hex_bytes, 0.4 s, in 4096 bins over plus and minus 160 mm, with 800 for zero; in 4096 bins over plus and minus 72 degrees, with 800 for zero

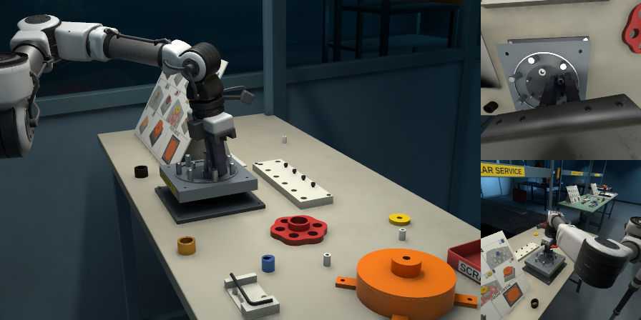R -56 407 1126, 12 99 8, 53 0 -85, 17. Base. Camera 490, -1 33 94, 100 3 0

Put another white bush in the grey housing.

81380076E800800800C47800800800
